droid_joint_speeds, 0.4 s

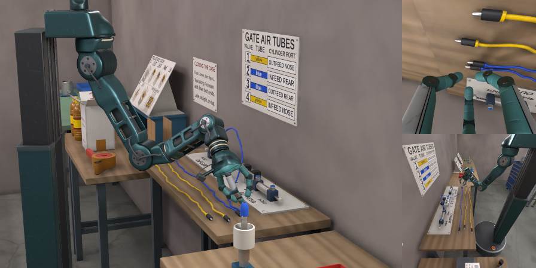R joints 23 24 100 -30 -89 -108, 544 -235 66, 42 -2 -91, 9 100 2, 28, tips 0 -22 152, 20 11 152, -19 11 152. Torso joints 672. Base. Camera 398 -2044 697, 1 97 -23, 100 -1 -1

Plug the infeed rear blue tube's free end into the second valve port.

[-0.01, 0.42, -0.74, -0.17, -0.08, -0.12, 0.81, 0.000, 0.000, 0.000, 0.000, 0.000, 0.000, 0.000, 0.000, 0.000, 0.000, 0.000, 0.000, 0.000]
